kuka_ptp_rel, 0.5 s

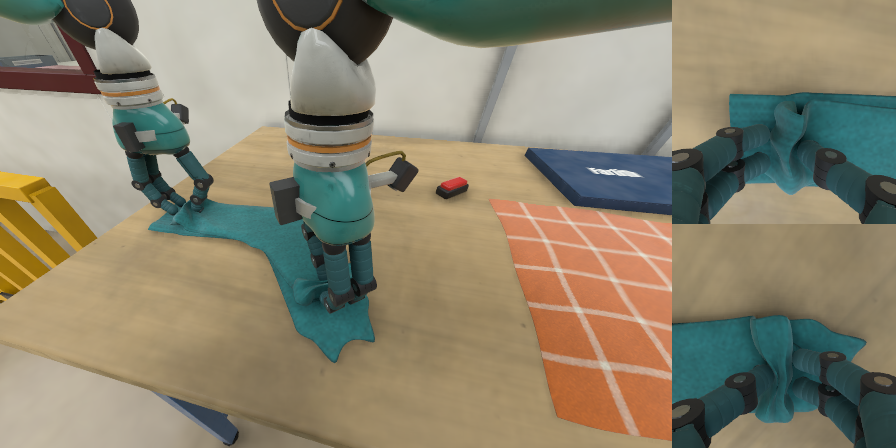R joints 85 16 -82 92 77 -81 -132, 350 84 30, -1 0 -100, -70 -71 0, 13, tips 0 -16 145, 12 14 146, -12 13 146. L joints 71 78 -82 102 -93 65 -39, 426 358 29, 0 -1 -100, 20 -98 1, 20, tips 0 19 146, 12 -18 147, -12 -18 147. Torso joints 483. Base. Head 18 39. Camera 190 26 249, 74 24 -63, 31 -95 0

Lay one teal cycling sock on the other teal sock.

R: PTP_REL {A1 1.38, A2 1.58, A3 1.28, A4 3.30, A5 1.35, A6 -1.79, A7 1.69}
R: GRIP(37.3)
R: SET_thumb({thumb_x 0.0, thumb_y -2.9, thumb_z 0.4})
R: SET_index({index_x 0.0, index_y 2.6, index_z 0.2})
R: SET_middle({middle_x 0.0, middle_y 2.5, middle_z 0.3})
L: PTP_REL {A1 2.58, A2 2.78, A3 -0.66, A4 1.33, A5 2.44, A6 1.20, A7 -1.42}
L: GRIP(51.8)
L: SET_thumb({thumb_x 0.0, thumb_y 3.8, thumb_z -0.1})
L: SET_index({index_x 0.0, index_y -4.4, index_z -0.3})
L: SET_middle({middle_x 0.0, middle_y -4.2, middle_z 0.4})
